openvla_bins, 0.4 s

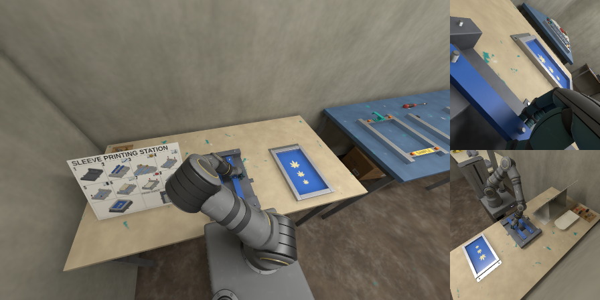R 54 146 780, 0 66 75, 98 -17 14, 25, tips 12 20 104, 17 57 105, 3 57 105. Base. Camera 735, 0 -64 -77

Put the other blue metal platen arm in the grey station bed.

128 128 129 128 128 128 106 126 106 134 128 144 132 128 138 130 128 128 128
